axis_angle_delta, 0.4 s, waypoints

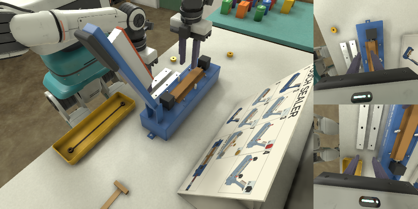R 385 38 885, 0 0 -100, 100 8 0, 52. L 464 210 925, 1 0 -100, 100 7 1, 37. Camera 804 -300 1385, -48 46 -75, 74 67 -6

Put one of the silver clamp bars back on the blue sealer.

right position: 2.4 0.9 -2.1; rotation: -0.29 0.09 -0.95 0.1; gripper: 0.0
left position: -6.0 5.3 -3.3; rotation: 0.27 0.96 0.06 0.5; gripper: 3.1
